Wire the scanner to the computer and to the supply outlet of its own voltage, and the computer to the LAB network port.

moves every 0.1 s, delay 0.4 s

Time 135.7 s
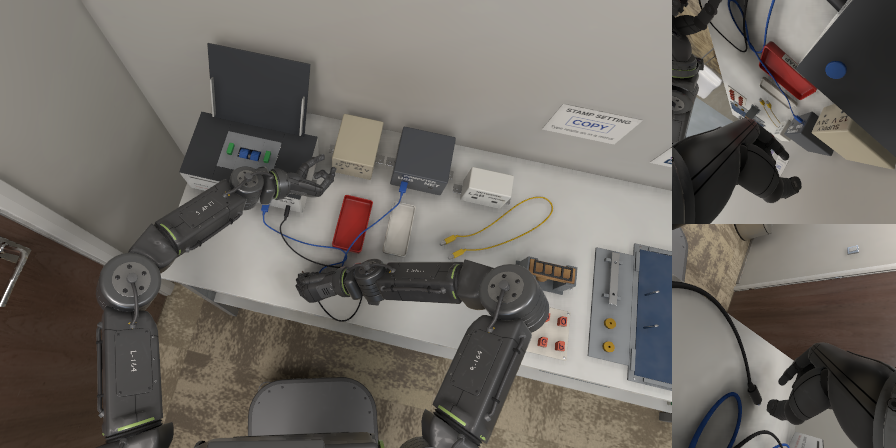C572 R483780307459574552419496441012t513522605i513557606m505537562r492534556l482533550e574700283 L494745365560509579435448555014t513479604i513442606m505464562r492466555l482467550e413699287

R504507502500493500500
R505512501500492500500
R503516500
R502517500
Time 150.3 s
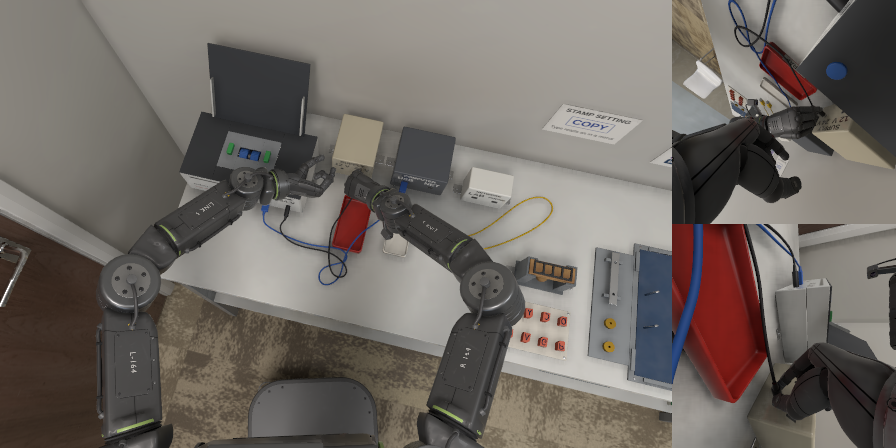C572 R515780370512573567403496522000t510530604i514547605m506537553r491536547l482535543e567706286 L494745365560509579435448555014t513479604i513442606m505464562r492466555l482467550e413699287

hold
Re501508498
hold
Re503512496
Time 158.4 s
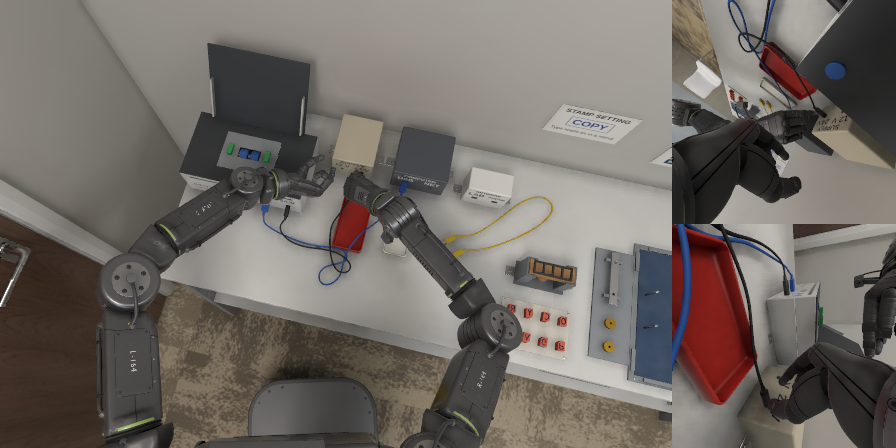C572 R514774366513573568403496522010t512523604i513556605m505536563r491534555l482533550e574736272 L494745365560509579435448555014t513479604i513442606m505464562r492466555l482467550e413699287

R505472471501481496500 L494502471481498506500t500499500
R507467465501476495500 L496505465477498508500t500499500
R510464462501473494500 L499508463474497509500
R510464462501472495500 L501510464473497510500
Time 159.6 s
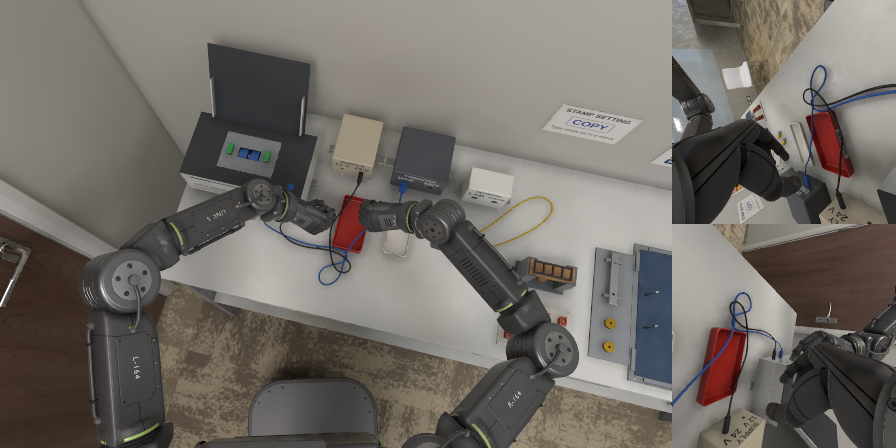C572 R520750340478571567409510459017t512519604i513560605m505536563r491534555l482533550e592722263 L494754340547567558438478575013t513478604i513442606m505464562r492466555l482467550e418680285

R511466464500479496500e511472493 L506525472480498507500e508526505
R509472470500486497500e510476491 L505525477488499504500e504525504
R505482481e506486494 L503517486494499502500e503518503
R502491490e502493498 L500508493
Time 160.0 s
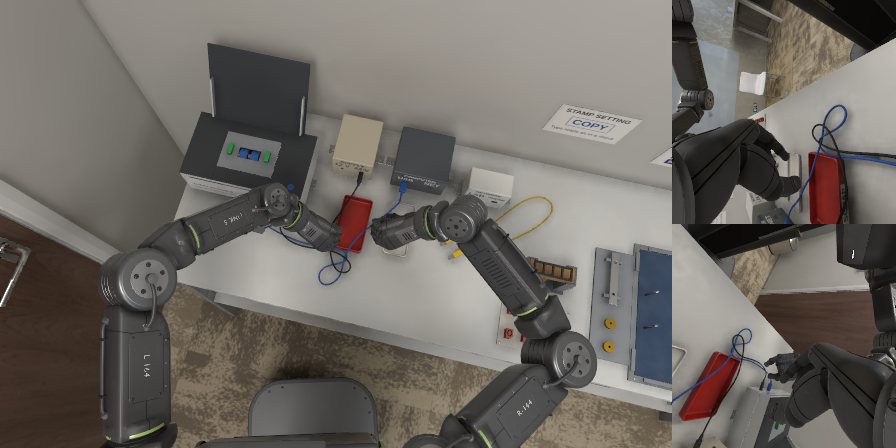C572 R525736325460572557431517430017t512519604i513560605m505536563r491534555l482533550e597714259 L497762327536588530437499577013t513478604i513442606m505464562r492466555l482467550e424685287

hold
hold
hold
B500499499
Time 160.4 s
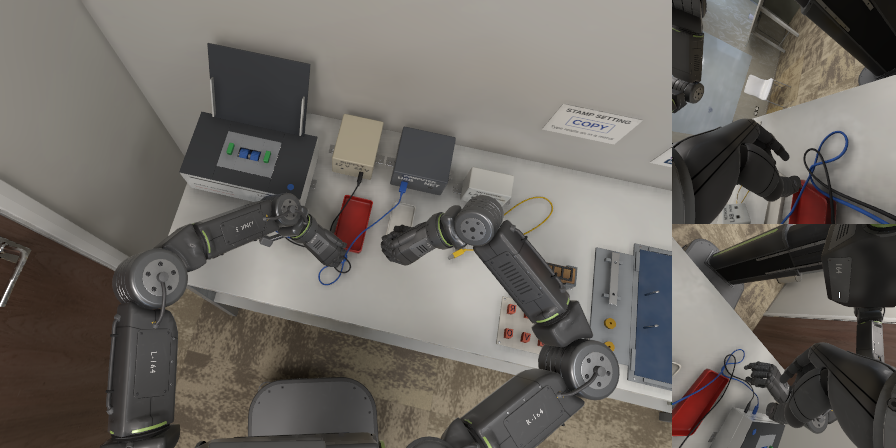C572 R528729318456573552440519422017t512518604i513560605m505536563r491534555l482533550e600708256 L498769321532593520436505576013t513478604i513442606m505464562r492466555l482467550e425691288

B503493493
B508481481
B513467468
B517456457
B519449450
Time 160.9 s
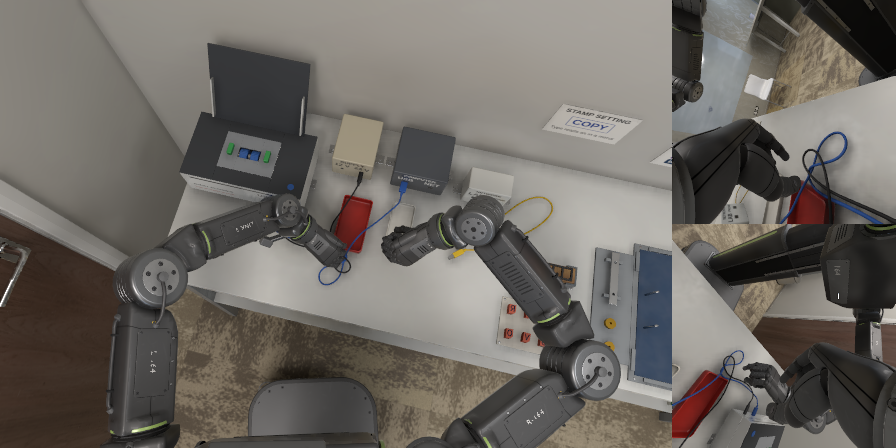C572 R528728317456573551441519422017t512518604i513560605m505536563r491534555l482533550e600707256 L499770321532593520435505576013t513478604i513442606m505464562r492466555l482467550e425691288

B520446447
B519448448
R496497497500500500500 B517454454
R495498498 B514463463
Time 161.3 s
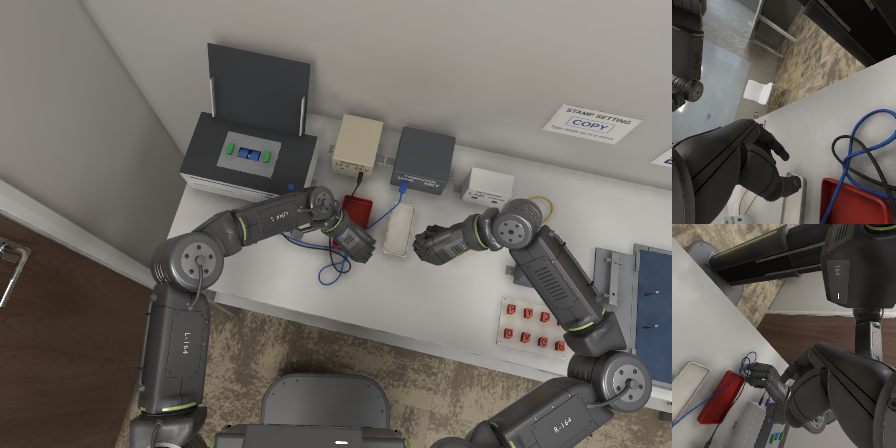C572 R549728318460574555434519427017t512518604i513560605m505536563r491534555l482533550e617707251 L520769324534593518442505581013t513478604i513442606m505464562r492466555l482467550e445691298

B509475475
B504489488
hold
hold
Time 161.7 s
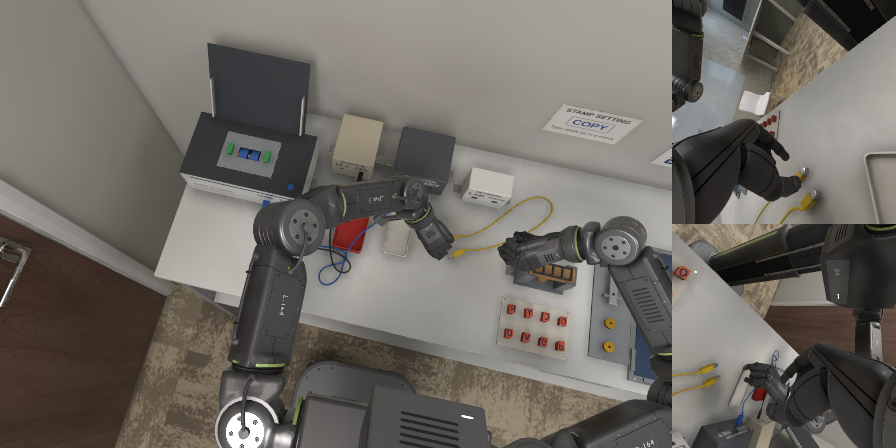C572 R590729315468573560424518438017t512518604i513560605m505536563r491534555l482533550e645707238 L562770325535593512455505589013t513478604i513442606m505464562r492466555l482467550e482691311

hold
hold
hold
hold
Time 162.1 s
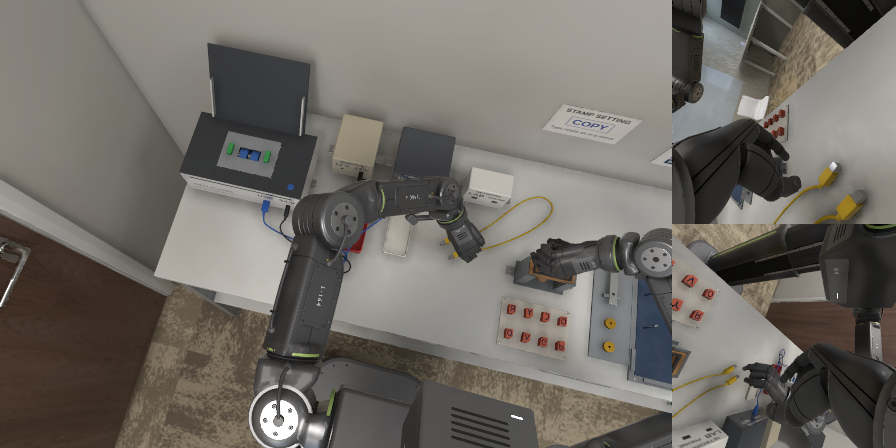C572 R601729313471573562421518441017t512518604i513560605m505536563r491534555l482533550e653707234 L574770324536593511459505591013t513478604i513442606m505464562r492466555l482467550e493691314

hold
hold
hold
hold
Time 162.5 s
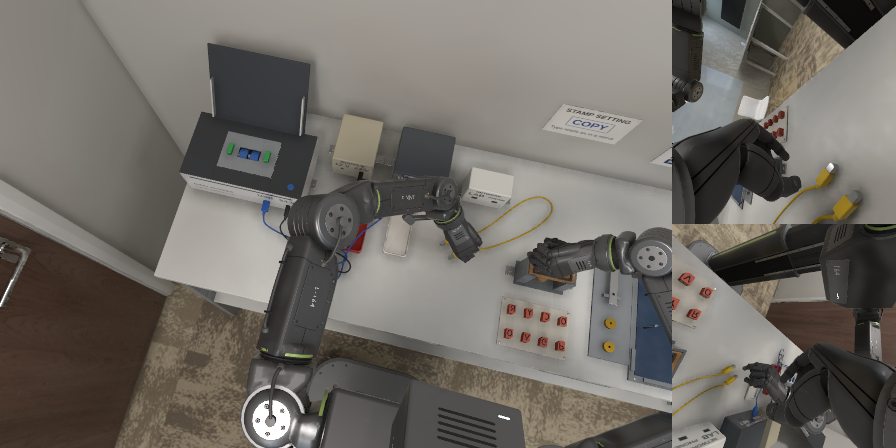C572 R601729313471573561421518441017t512518604i513560605m505536563r491534555l482533550e653707234 L574770324536593511459505591013t513478604i513442606m505464562r492466555l482467550e494691314

hold
L500505501
L500510503e502516501
L500514503e500521501
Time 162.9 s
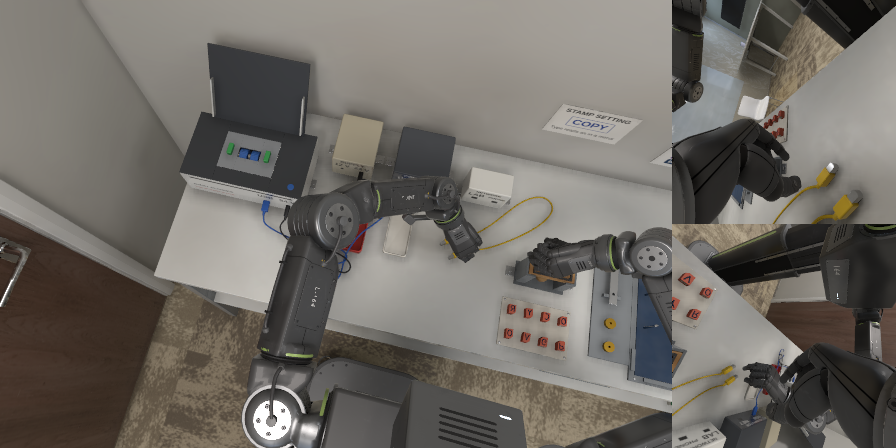C572 R600728313471573562421518441017t512518604i513560605m505536563r491534555l482533550e653707234 L573769324536593511459505591013t513478604i513442606m505464562r492466555l482467550e494691314

L500513501e499520501
L499509500
L499504499
hold
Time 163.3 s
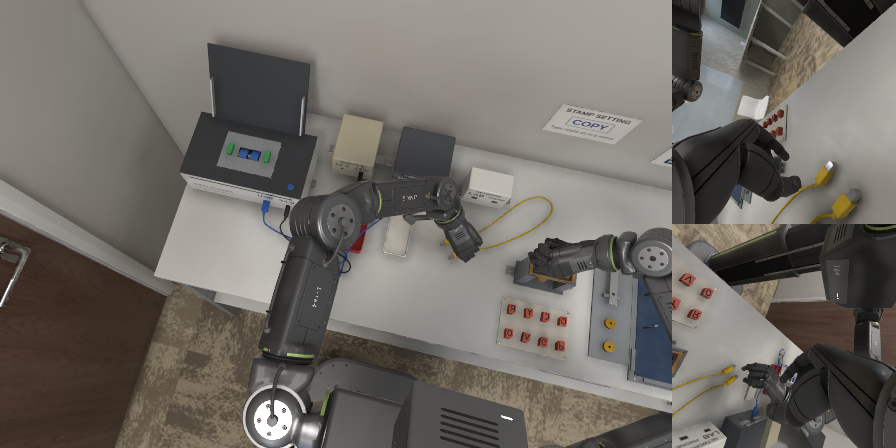C572 R601729313471573562421518441017t512518604i513560605m505536563r491534555l482533550e653707234 L574771325536593511459505591013t513478604i513442606m505464562r492466555l482467550e494693314

hold
hold
hold
hold
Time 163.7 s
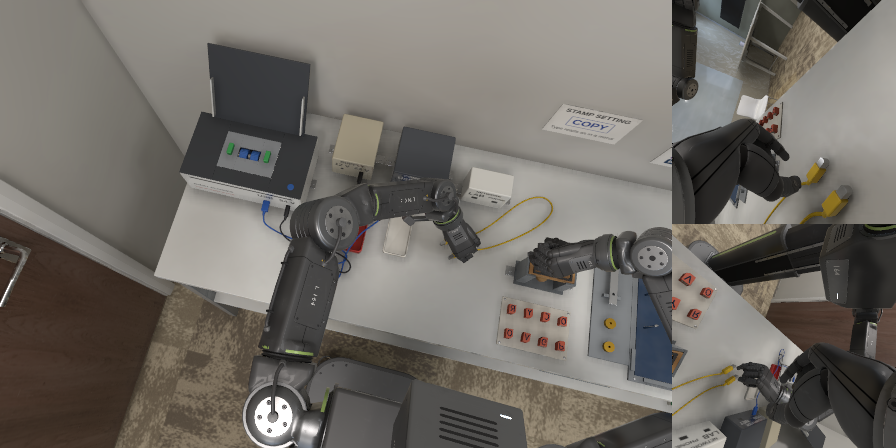C572 R601729313471573562421518441017t512518604i513560605m505536563r491534555l482533550e653707234 L574775325536593511459505591013t513478604i513442606m505464562r492466555l482467550e494698314

hold
hold
L498499499
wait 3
L498503499
Re499501503 L498508499500499500500e499511500
L497515498e497517500
L497519498e496525500
L497521499e499525499
L497521499e500523498
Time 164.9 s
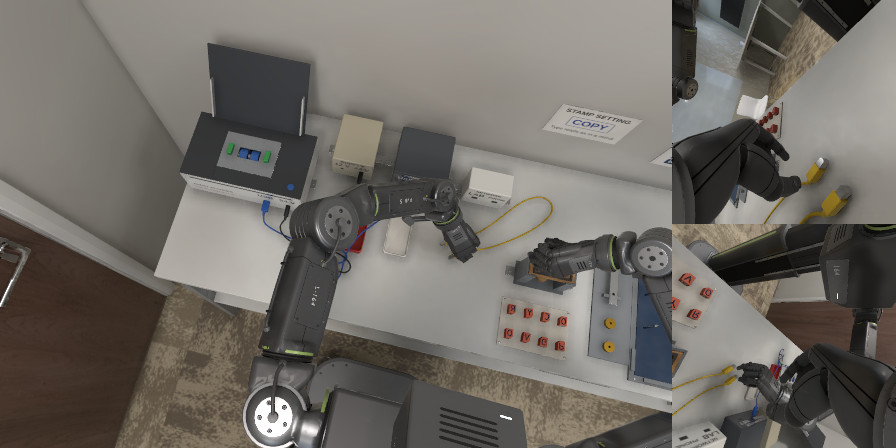C572 R601729313471573562421518441017t512518604i513560605m505536563r491534555l482533550e653707234 L574776325536593511459505591013t513478604i513442606m505464562r492466555l482467550e494699314

L498517499
L498513498
L499507499
hold
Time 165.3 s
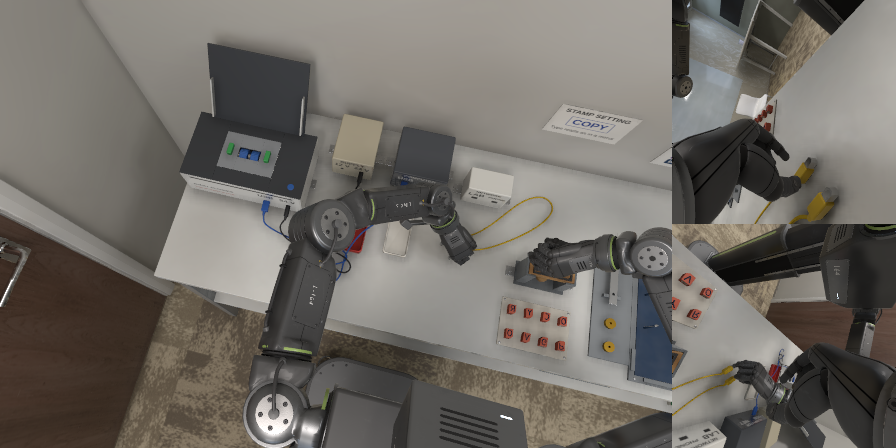C572 R601729313471573561421518441017t512518604i513560605m505536563r491534555l482533550e653707234 L573782325536593511458505591013t513478604i513442606m505464562r492466555l482467550e493707314

hold
Lt500498500i500503500
Lt500495500i500506500
hold
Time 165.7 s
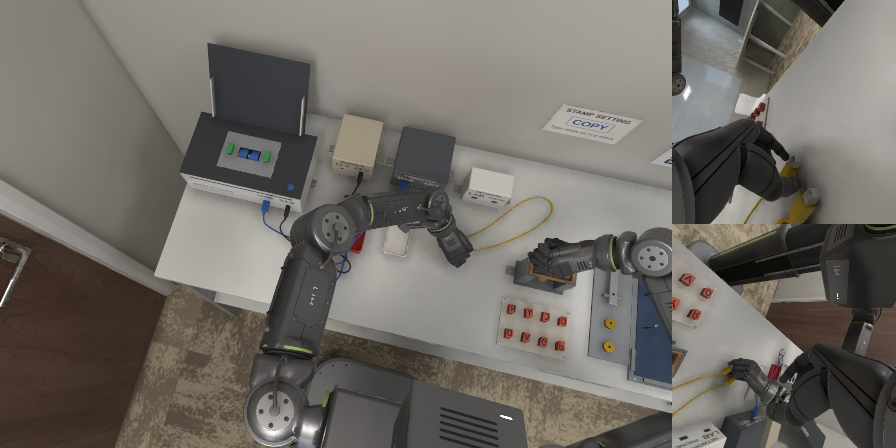C572 R601729313471573562421518441017t512518604i513560605m505536563r491534555l482533550e653707234 L573787325536593511458505591013t513478604i513442606m505464562r492466555l482467550e493709314

Lt500496500i500506500
Lt500496500i501506500
Lt500496500i501506500
Lt500499500i500504499
Lt501493498i501508497m500500499r500500499
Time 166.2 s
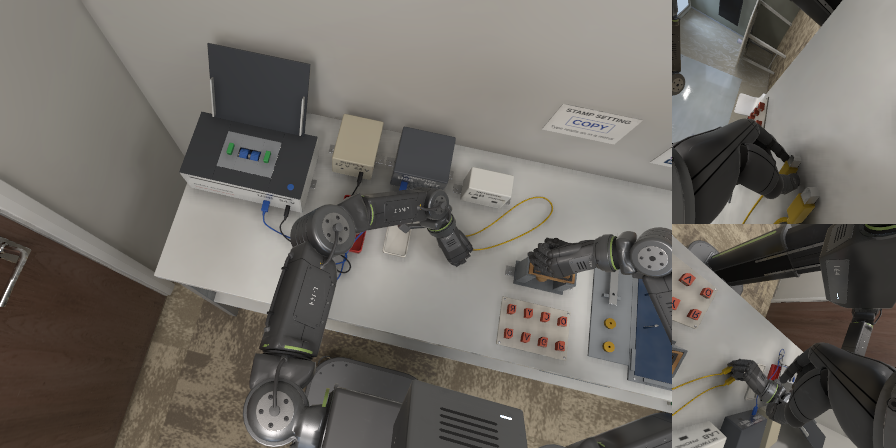C572 R601729313471573561421518441017t512518604i513560605m505536563r491534555l482533550e653707234 L573787325536593511458505591006t513474604i513448606m505464562r492466555l482467550e493710314

Lt501488496i502513495m500500497r500500497l500500498
Lt501486495i502513495
Lt501485495i502514495m500500497
Lm500500497r500500498l501500498
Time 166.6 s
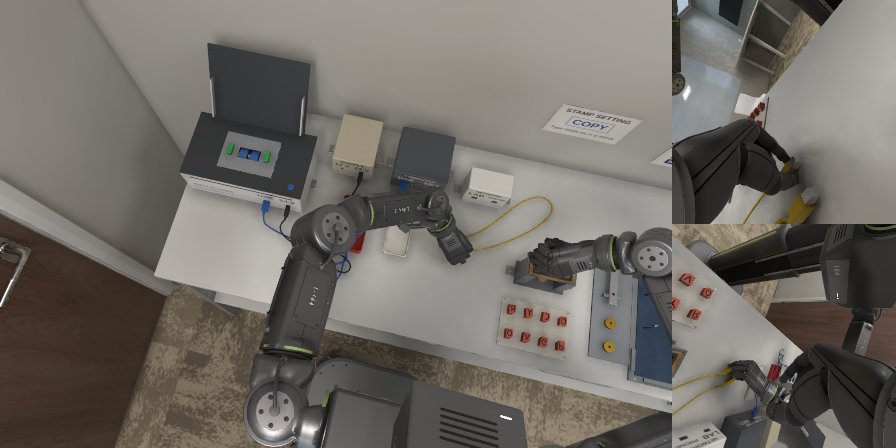C572 R601729313471573562421518441017t512518604i513560605m505536563r491534555l482533550e653707234 L573787325536593511458505591004t513473605i513451606m505464562r492466555l482467550e493710314

Lr500500498
Lm500500497r500500498l500500498
hold
Lm500500497r500500498l500500498
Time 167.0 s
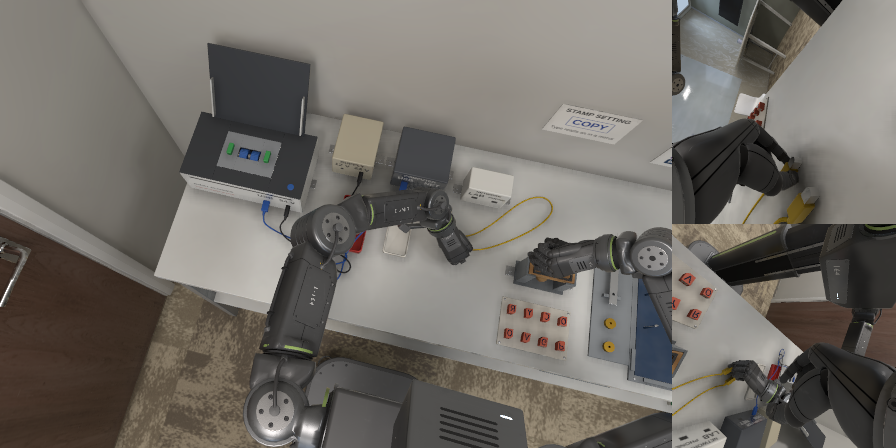C572 R601729313471573561421518441017t512518604i513560605m505536563r491534555l482533550e653707234 L573787325536593511458505591002t513472604i513452606m505463559r492466552l482467548e493710314

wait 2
L498485499501501500500t502482493i503518492m500499498r500499498l500499499
L497473500503502499500t503481493i504519492
L496466500511506497500l500499499
L495469500518510495500i500519491r499499499l500499499
L495473500523512493500e483473503
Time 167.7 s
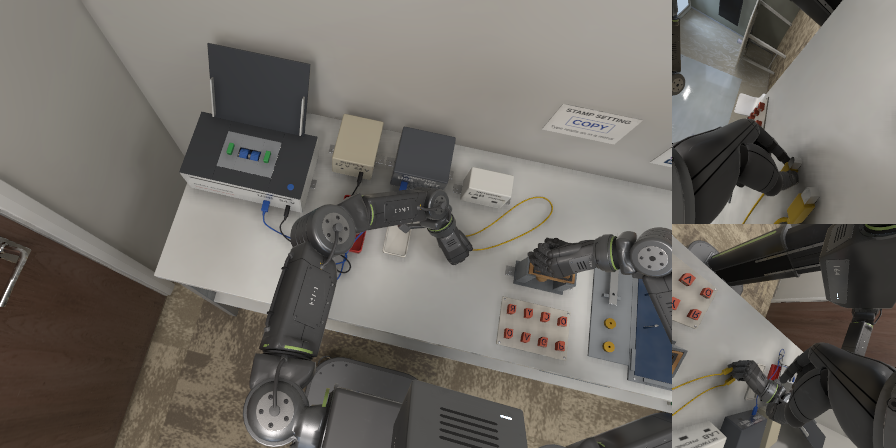C572 R601729313471573561421518441017t512518604i513560605m505536563r491534555l482533550e653707234 L573787325536593511458505591002t513472604i513452606m506463554r492466549l482467544e493709314

L494477500525513493500e483477502
L494479500525514493500e483476500
L494481501525515493500e489476499
L494482501525515493500
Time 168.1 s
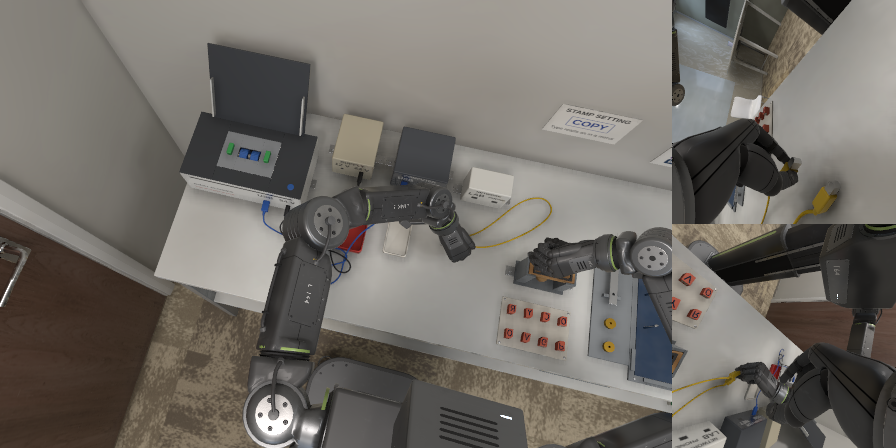C572 R601729313471573561421518441017t512518604i513560605m505536563r491534555l482533550e653707234 L573777326539590519464496593002t512472604i513452606m506462553r492465547l482465543e489700315

L493484502526514492500
L493484502526514492500
L493485502526514492500
L493486502526514493500
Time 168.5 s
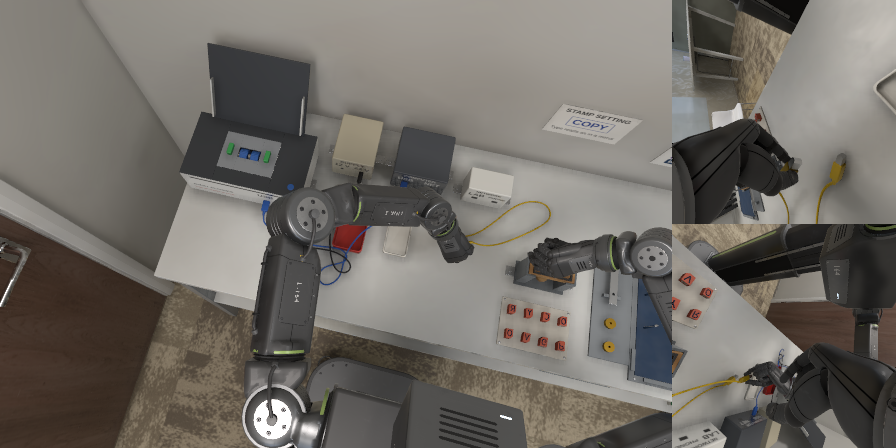C572 R601729313471573561421518441017t512518604i513560605m505536563r491534555l482533550e653707234 L571769327551577537478470593002t512472604i514452606m506462553r491464547l482465543e484691315

L493486502526514493500t505481493r500499500
L493487503526514493500
R497499499 L493487502525514493500e523462482
R491500501e499498505 L493488503524513493500e515475487
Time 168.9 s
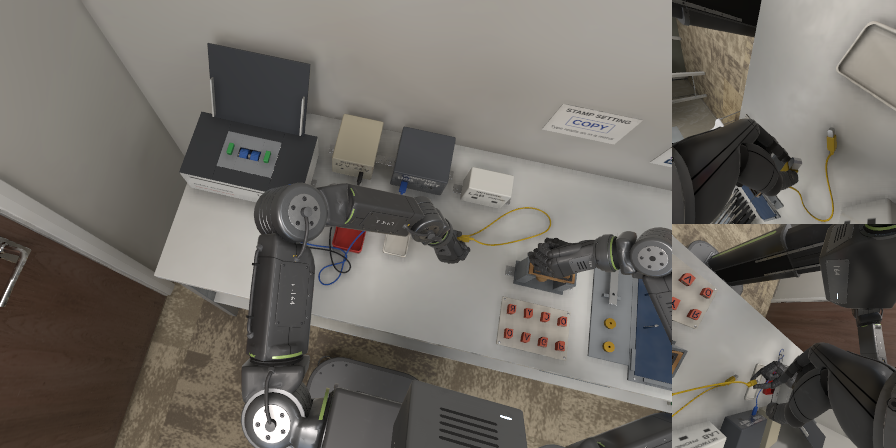C572 R601729313471573561421518441017t512518604i513560605m505536563r491534555l482533550e653707234 L570763328567555550490440579002t512472604i514452606m506462553r491464547l482465543e481679313

R483502503e498495509 L493488504523512494500e501490495
R472504506e496497515 L492489506524511494500e488502503
R462505510e493500522 L491489506525512494500e482507506
R456507512 L492489506526514493500
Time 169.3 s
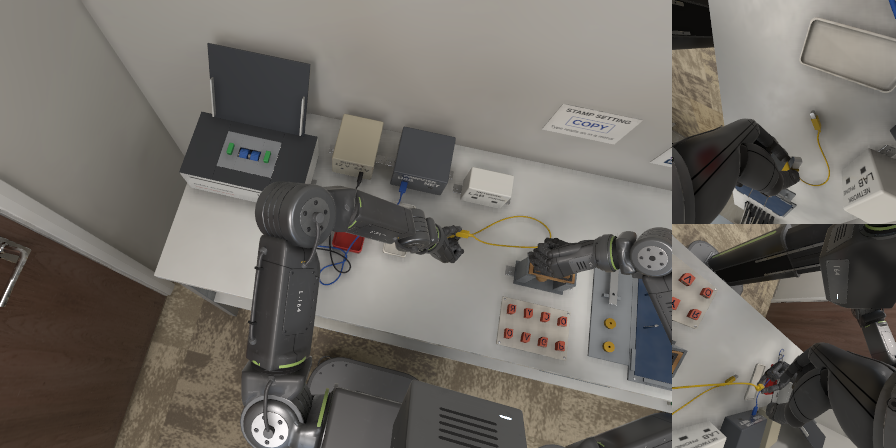C572 R600729313471573561421518441017t512518604i513560605m505536563r491534555l482533550e653707234 L568758329580533551497419558002t514472604i514452606m506462553r491464547l482465543e487666307

R454509513 L493488506526515493500
R455511513 L493487506527515492500e477515507
R457513515500501500500 L493488505527514492500e471521508
R463513515 L493490505523512493500e469525508
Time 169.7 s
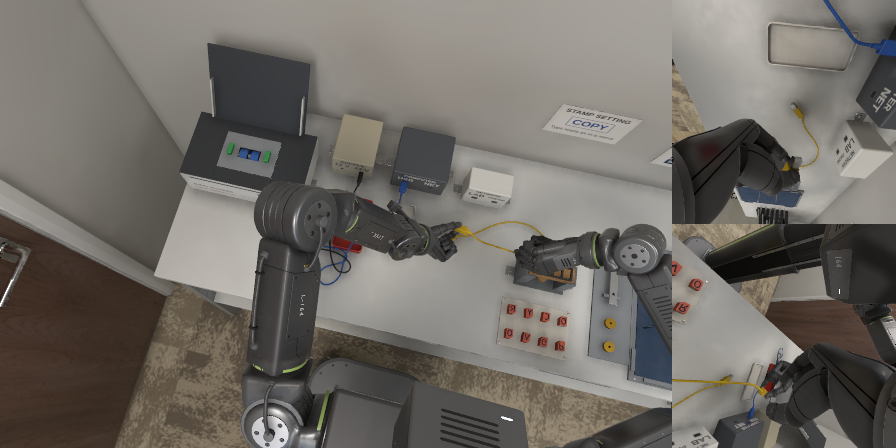C572 R593730315471574561421518441017t512518604i513560605m505536563r491534555l482533550e652706239 L566754331587515547497407536002t514472604i514452606m506462553r491464547l482465543e483666308

R472513514 L494492504519510494500e471525507
R483510509 L496494503513507496500e479520505
R492506504
hold
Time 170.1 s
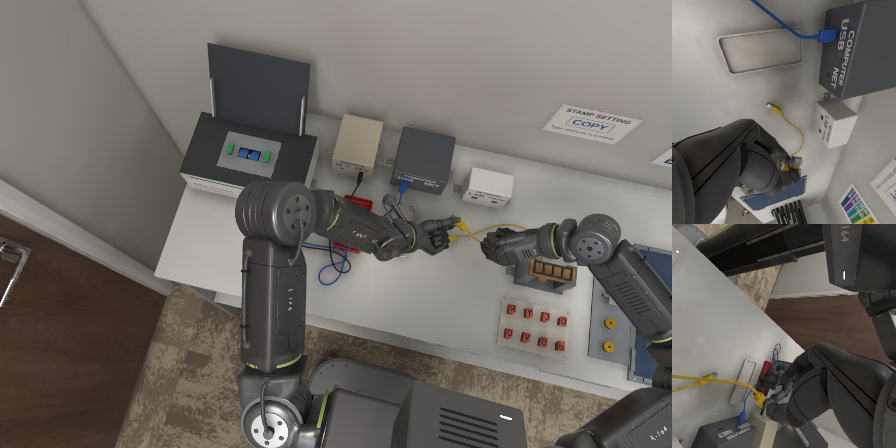C572 R577734320472574561421518441017t512518604i513560605m505536563r491534555l482533550e647709249 L564749333595494532492400506002t514472604i514452606m506462553r491464547l482465543e475670310

hold
hold
hold
R499499499
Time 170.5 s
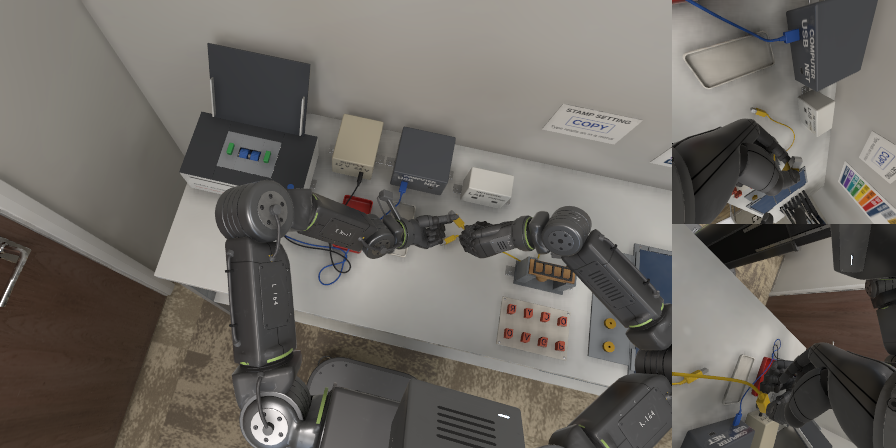C572 R570738325472574561421518442017t512518604i513560605m505536563r491534555l482533550e643711255 L563747334597484520487402489002t514472604i514452606m506462553r491464547l482465543e468677312

hold
hold
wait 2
R498501501501498499500
R497504504501497498500
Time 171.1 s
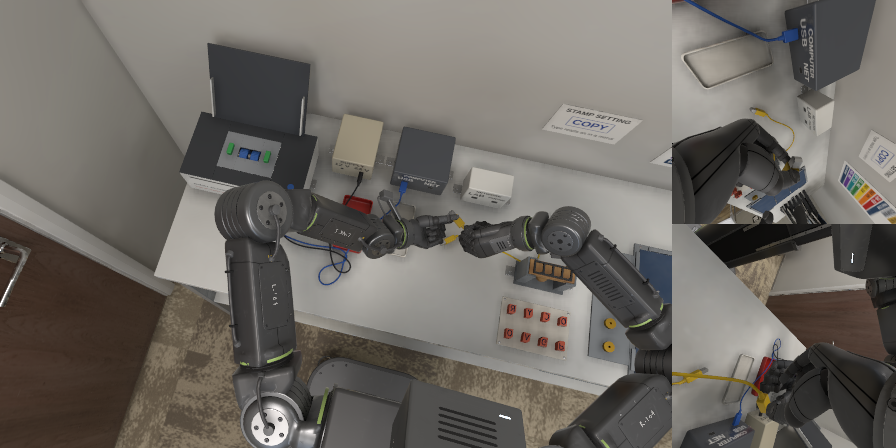C572 R570738325472574561421518442017t512518604i513560605m505536563r491534555l482533550e643711255 L563746334597484520486402489002t514472604i514452606m506462553r491464547l482465543e467677312

R496508507501496497500
R495510510501496497500
R494512511501497497500
R494512510
R495510508
R496507505 Lt501480492i502518492
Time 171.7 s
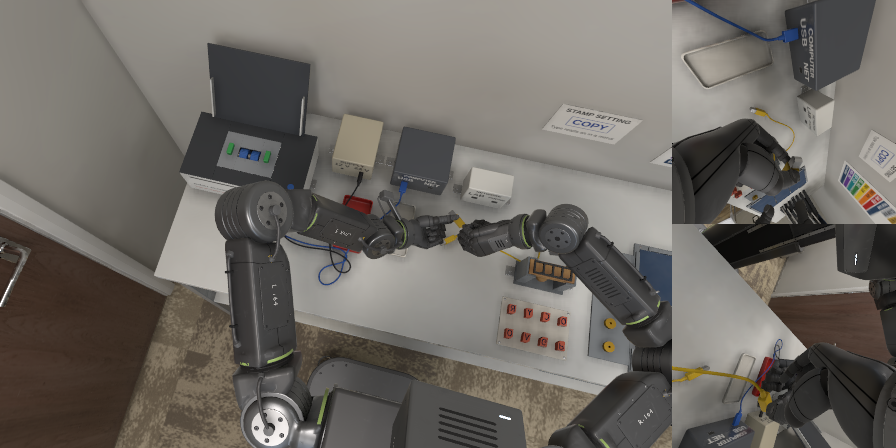C572 R569740327472574561423521439017t512518604i513560605m505536563r491534555l482533550e641711258 L563746334597484520486402489002t514472604i514452606m506462553r491464547l482465543e467677312

R498504502
R499501500
Lt504481493i500519492
Rt501503500i500498500
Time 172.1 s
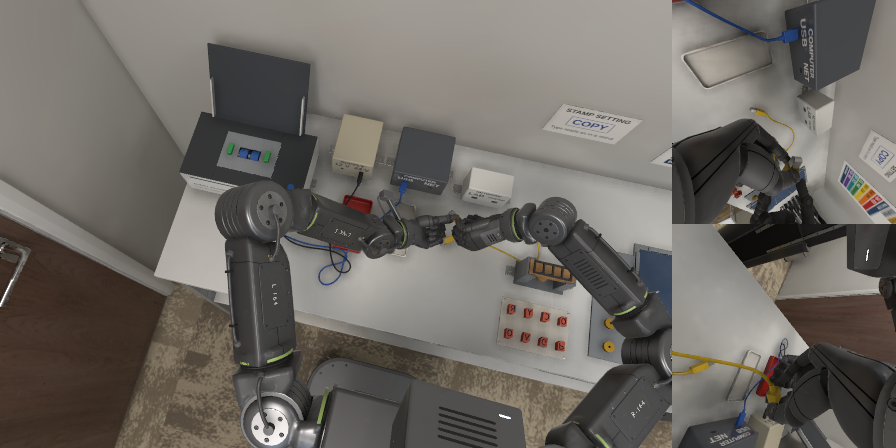C572 R567744330472574561425523438017t512518604i513560605m505536563r491534555l482533550e639713261 L563746334597484520486402489002t514472604i514452606m506462553r491464547l482465543e467677312

R499499499t501505500i500496500 Lt508482493i501519491
Rt500505500i500496500
Rt500504500i500495500
Rt500504500i500495500 Lt501481493i503518493
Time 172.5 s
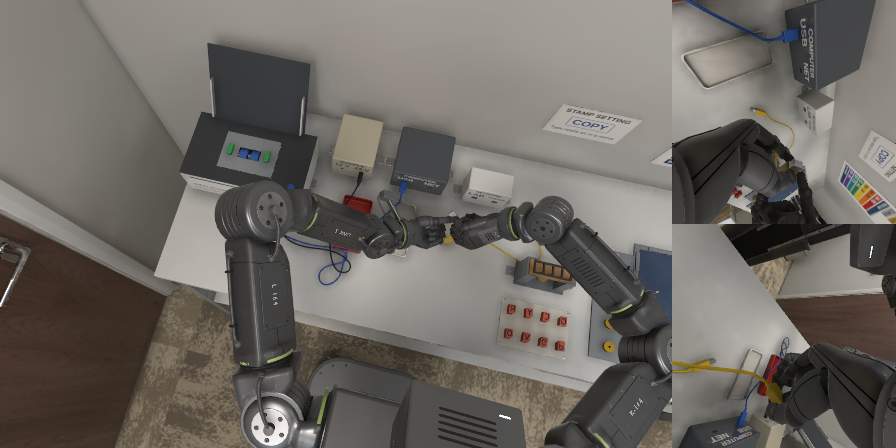C572 R567745331472574561425523438017t512518604i513560605m505536563r491534555l482533550e639713261 L563746334597484520486402489001t510471604i516452606m506462553r491464547l482465543e467677312

Rt500504500i500495500
Rt500504500i500495500
Rt500499500i501495500 Lt500481493i499520490
Rt500501499i500498499
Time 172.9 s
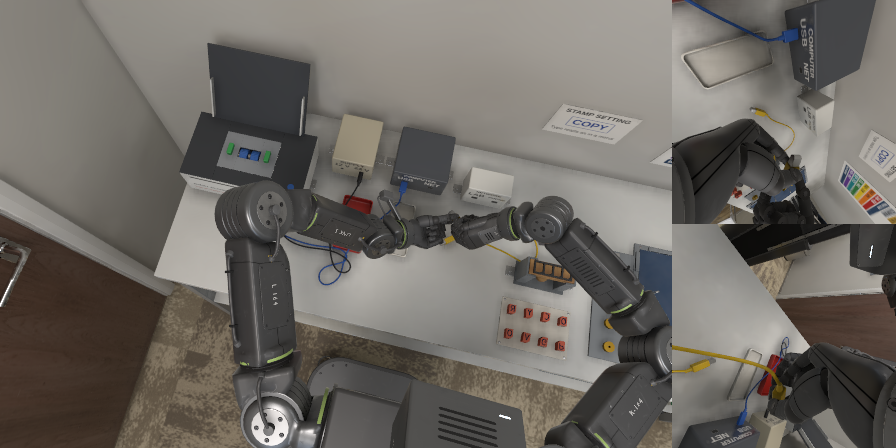C572 R567745331472574561425523438010t513524604i513556605m505536563r491534555l482533550e638713261 L563746334597484520486402489002t517472604i513453605m506462553r491464547l482465543e467677312

Rt500509497i501492497m500500499r500500499l500500499 Lt505482493i499521490
Rt501517494i502486494m500500497r500500497l500500498 Li502519492
Rt502520493i503482492
Rm500500497l500500498
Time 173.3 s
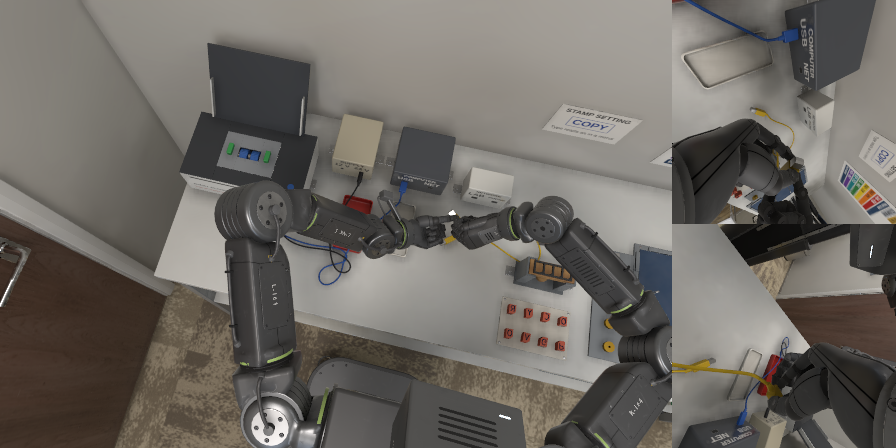C572 R567745331472574561425523438006t513526605i513551606m505536563r491534555l482533550e638713261 L563746334597484520486402489001t513471604i518452606m506462553r491464547l482465543e467677312

Ri503483493m500500497r500500498l501500498 Li500520491
Rr500500498
Rm500500497r500500498l500500498
Lt505481492i503518492
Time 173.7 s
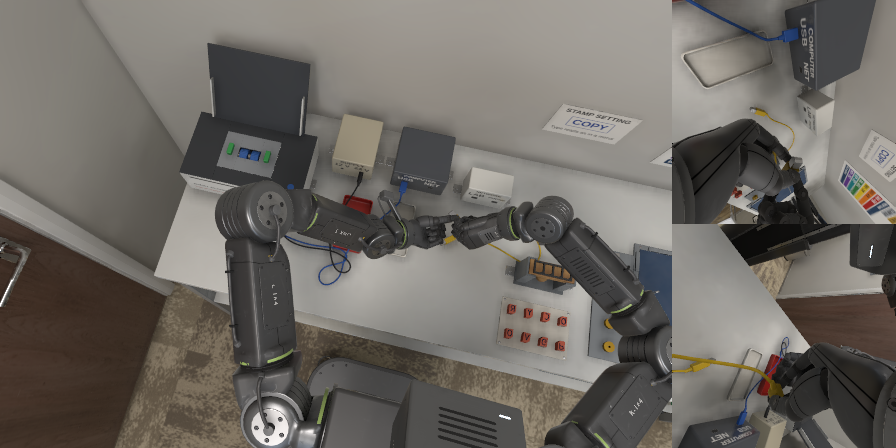C572 R567745331472574561425523438003t513527604i513550605m505537560r491534553l482533548e638713261 L563746334597484520486402489002t514472604i518452606m506462553r491464547l482465543e467677312

Rm500500497r500500498l500500498 L499499499
Li502519491
Li497520490
Rm500501498r500501498l500501499
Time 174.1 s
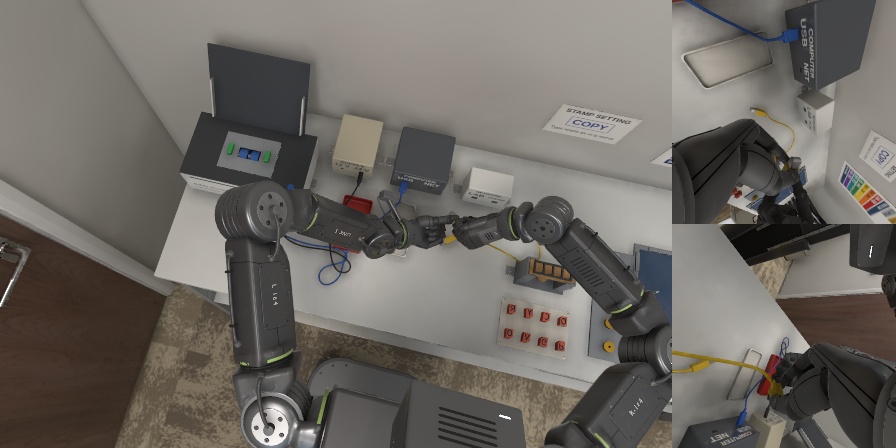C572 R567745331472574561425523438003t513528604i513550605m505537557r492534551l483533546e639713261 L563747334597484520486402489002t514472604i513452606m506462553r491464547l482465543e467677312

Lt505481493i502518492
hold
Lt505484495i502514495
Rt503519493i504482492r500501499l500501499 Lt501494499i498507498
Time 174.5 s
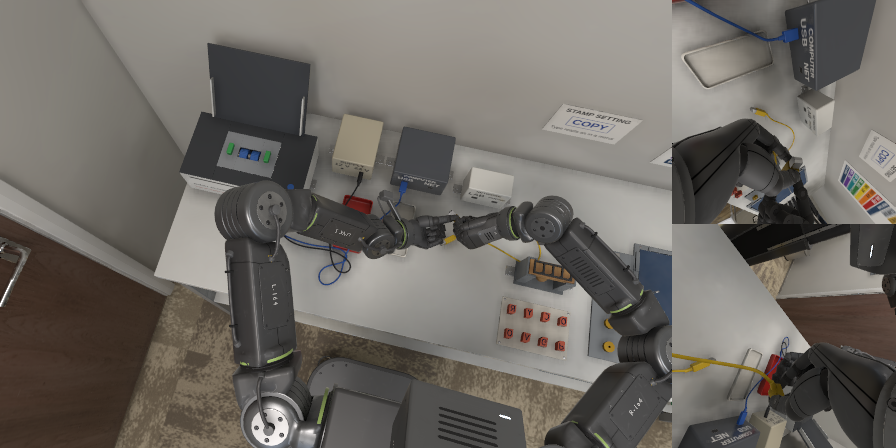C572 R567745331472574561425523438003t512528604i513550605m505537555r492534549l482533544e638713261 L563747334597484520486402489002t514472604i514452606m506462553r491464547l482465543e467677312

Lt499501500i497500500
Lt500502500i499500499
Rt504520492i495483492r500501500 Lt502503500i500500499
Rt508519493i493483492 Li499499499
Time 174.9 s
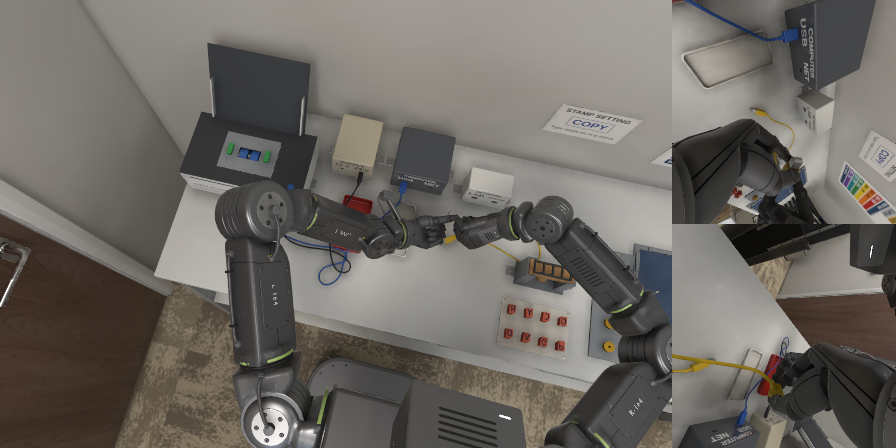C572 R567745331472574561425523438003t513528604i514550605m505538553r492535548l482534543e638713261 L563746334597484520486402489002t514471604i516451606m506462553r491464547l482465543e467677312

Rt511517493 Lt500505500i499494500m500500501r500500501l500500501
Rt511513495i502487495 Lt498505499i499493500m500501504r500502503l500501503
Rt506513495 Lr500503504l500501502
Rt501513495 Lt499501500m500501506r500501504l501502504
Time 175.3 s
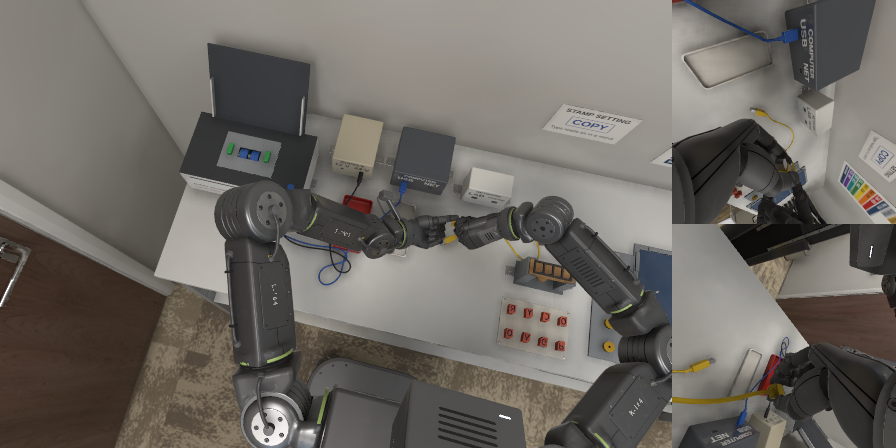C572 R567745331472574561425523438000t508531603i521548605m505538553r492535547l482535543e638713261 L563746334597484520486402489005t513473604i514450606m506462553r491464547l482465543e467677312

Rt498513496 Lm500500504r500500503l500500503
Lm500499503r500500502
Lm500500502r500500502l500500501
L496500498l500500501
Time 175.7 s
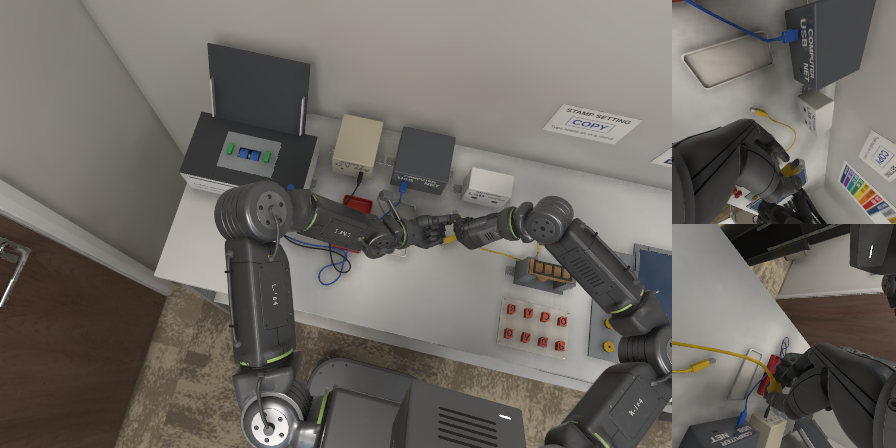C572 R567745331472574561425523438003t518528604i513550605m505538553r492536547l482535543e638713261 L563746334597484520486402489014t513480604i512443605m506463556r491466550l481466545e467677312

L491501497m500500502r500500502e488507500
L483502495l501500501e477511499
R500500499 L477503494e468515498
R503502500499504502500t498513495 L473506493498500498500r500500501e464521497
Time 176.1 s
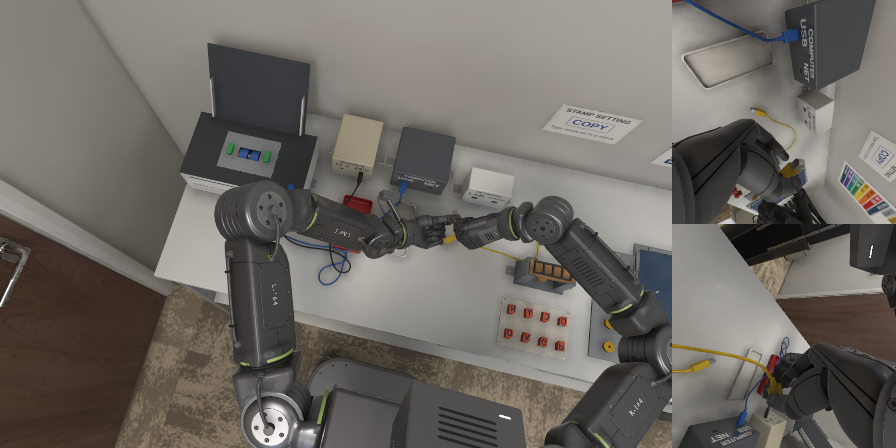C572 R567745331472574561425523438004t516528604i513550605m505538553r492536547l482535543e638713261 L563746334597484520486402489014t513479604i512443606m506463560r491466553l481466548e467677312

R507505501498509503500 L473509492496500495500
R511511502497515505500 L482516491493500490500l500501501
R513517503496519506500e508506487 L492523491490499487500
R514523504495522507500e508508486 L506526493488499484500
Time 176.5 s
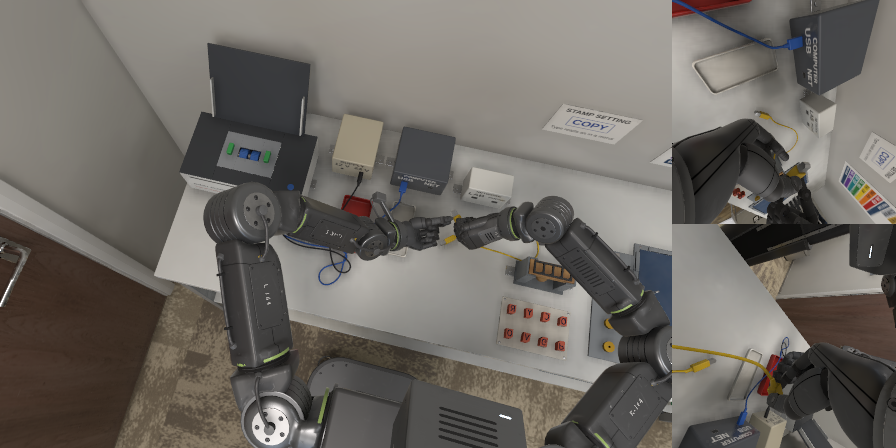C572 R567745331472574561425523438004t516528604i513550605m505538553r492536547l482535543e639713261 L558747333597484520486402489014t513479604i512443606m506463562r491466555l482466549e461679311

R513525505495523508500e507508487 L517524496487499484500
R512525505495523508500 L522516499489499486500
R511525506495522508500 L523507501491499489500
R510525506496522507500t502514495i503486494 L516501501
